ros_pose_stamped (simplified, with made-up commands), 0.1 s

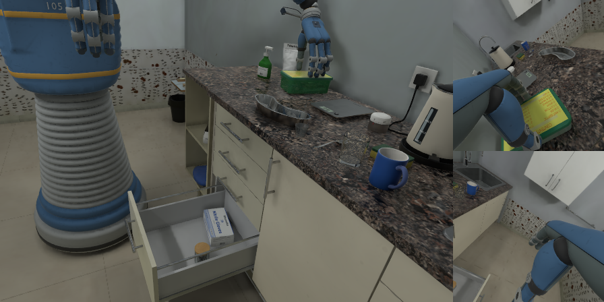R 679 139 1130, 0 0 -100, 100 0 0, 154, tips 26 -17 196, 37 167 199, 7 168 200, -22 168 194. L 426 1004 968, 3 -1 -100, -98 17 -3, 108, tips 26 -9 199, 37 -143 200, 7 -144 201, -22 -144 194. Camera 1527 112 1264, -79 37 -48, 39 92 7
right_pose: {position: {x: 0.6794, y: 0.1392, z: 1.1304}, orientation: {x: 0.707, y: 0.707, z: -0.002, w: 0.001}}
right_gripper: {position: 0.1536}
right_thumb: {thumb_x: 0.0263, thumb_y: -0.0173, thumb_z: 0.1964}
right_index: {index_x: 0.0371, index_y: 0.1670, index_z: 0.1985}
right_middle: {middle_x: 0.0070, middle_y: 0.1678, middle_z: 0.1996}
right_ring: {ring_x: -0.0221, ring_y: 0.1684, ring_z: 0.1937}
left_pose: {position: {x: 0.4255, y: 1.0036, z: 0.9683}, orientation: {x: -0.644, y: 0.765, z: -0.015, w: 0.006}}
left_gripper: {position: 0.1082}
left_thumb: {thumb_x: 0.0261, thumb_y: -0.0094, thumb_z: 0.1986}
left_index: {index_x: 0.0370, index_y: -0.1428, index_z: 0.2001}
left_middle: {middle_x: 0.0073, middle_y: -0.1441, middle_z: 0.2010}
left_ring: {ring_x: -0.0222, ring_y: -0.1441, ring_z: 0.1936}

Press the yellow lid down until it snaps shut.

right_pose: {position: {x: 0.6791, y: 0.1379, z: 1.1311}, orientation: {x: 0.707, y: 0.707, z: -0.002, w: 0.000}}
left_pose: {position: {x: 0.4240, y: 1.0016, z: 0.9692}, orientation: {x: -0.644, y: 0.765, z: -0.011, w: -0.001}}
left_gripper: {position: 0.1104}
left_thumb: {thumb_x: 0.0259, thumb_y: -0.0076, thumb_z: 0.1986}
left_index: {index_x: 0.0371, index_y: -0.1427, index_z: 0.2001}
left_middle: {middle_x: 0.0063, middle_y: -0.1441, middle_z: 0.2010}
left_ring: {ring_x: -0.0223, ring_y: -0.1438, ring_z: 0.1936}
